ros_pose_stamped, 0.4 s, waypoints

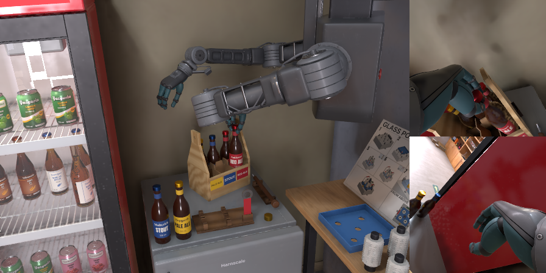R 635 -20 416, 29 11 -95, 28 94 19, 33, tips 15 22 124, 24 71 126, 6 71 126, -10 40 66. L 430 -200 268, 15 -8 -99, -84 51 -17, 17, tips 15 -29 124, 24 -61 125, 7 -60 125, -10 -42 56. Base. Camera -74 1145 843, 40 -83 -39, -91 -41 -6
right_pose: {position: {x: 0.6355, y: -0.0200, z: 0.4160}, orientation: {x: 0.153, y: 0.976, z: 0.077, w: 0.134}}
right_gripper: {position: 0.0335}
right_thumb: {thumb_x: 0.0146, thumb_y: 0.0223, thumb_z: 0.1240}
right_index: {index_x: 0.0237, index_y: 0.0707, index_z: 0.1257}
right_middle: {middle_x: 0.0060, middle_y: 0.0709, middle_z: 0.1256}
right_ring: {ring_x: -0.0099, ring_y: 0.0400, ring_z: 0.0662}
left_pose: {position: {x: 0.4296, y: -0.2003, z: 0.2682}, orientation: {x: -0.491, y: 0.867, z: -0.071, w: 0.046}}
left_gripper: {position: 0.0170}
left_thumb: {thumb_x: 0.0148, thumb_y: -0.0289, thumb_z: 0.1243}
left_index: {index_x: 0.0237, index_y: -0.0613, index_z: 0.1248}
left_middle: {middle_x: 0.0066, middle_y: -0.0604, middle_z: 0.1254}
left_ring: {ring_x: -0.0100, ring_y: -0.0423, ring_z: 0.0558}
base: {forward: 0.0000, left: 0.0000, turn_left: 0.000}

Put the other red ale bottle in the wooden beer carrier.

right_pose: {position: {x: 0.6360, y: -0.0202, z: 0.4170}, orientation: {x: 0.153, y: 0.976, z: 0.078, w: 0.134}}
right_gripper: {position: 0.0341}
right_thumb: {thumb_x: 0.0144, thumb_y: 0.0214, thumb_z: 0.1244}
right_index: {index_x: 0.0234, index_y: 0.0715, index_z: 0.1257}
right_middle: {middle_x: 0.0059, middle_y: 0.0717, middle_z: 0.1256}
right_ring: {ring_x: -0.0099, ring_y: 0.0407, ring_z: 0.0657}
left_pose: {position: {x: 0.4293, y: -0.1997, z: 0.2289}, orientation: {x: -0.490, y: 0.867, z: -0.072, w: 0.046}}
left_gripper: {position: 0.0023}
left_thumb: {thumb_x: 0.0162, thumb_y: -0.0495, thumb_z: 0.1174}
left_index: {index_x: 0.0222, index_y: -0.0538, index_z: 0.1225}
left_middle: {middle_x: 0.0058, middle_y: -0.0515, middle_z: 0.1216}
left_ring: {ring_x: -0.0100, ring_y: -0.0424, ring_z: 0.0558}
